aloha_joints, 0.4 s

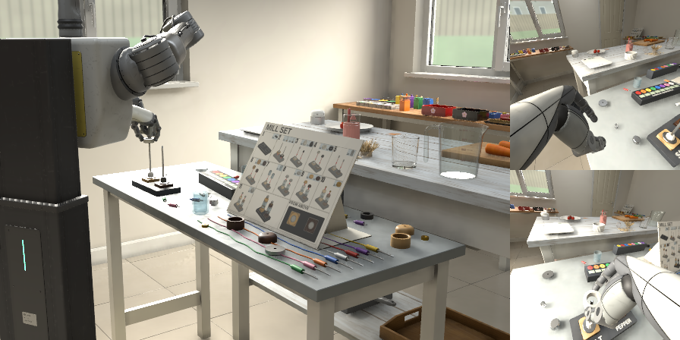R joints 108 8 -101 93 -103 96 8, 526 84 176, 46 14 -88, 29 -96 0, 19, tips 15 26 134, 17 74 135, 7 49 68, -11 46 60. L joints 59 60 -51 83 113 -61 -6, 700 259 199, -31 -37 -88, -77 64 0, 18, tips 15 -27 135, 16 -75 136, 7 -47 80, -11 -43 71. Torso joints 725. Base. Camera -1281 -1116 529, 89 39 -22, 40 -92 0
[1.038, 1.056, -0.883, 1.441, 1.968, -1.066, -0.105, 0.17, 0.015, -0.027, 0.135, 0.016, -0.075, 0.136, 0.007, -0.047, 0.080, -0.011, -0.043, 0.071, 1.887, 0.146, -1.763, 1.615, -1.801, 1.667, 0.141, 0.18, 0.015, 0.026, 0.134, 0.017, 0.074, 0.135, 0.007, 0.049, 0.068, -0.011, 0.046, 0.060, 0.725, 0.000, 0.000, 0.000]

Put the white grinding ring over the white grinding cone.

[1.038, 1.055, -0.883, 1.440, 1.968, -1.067, -0.106, 0.17, 0.014, -0.026, 0.135, 0.016, -0.074, 0.136, 0.007, -0.047, 0.080, -0.011, -0.043, 0.071, 1.812, 0.087, -1.821, 1.565, -1.860, 1.631, 0.175, 0.04, 0.017, 0.043, 0.130, 0.019, 0.058, 0.131, 0.007, 0.048, 0.068, -0.011, 0.046, 0.060, 0.725, 0.000, 0.000, 0.000]
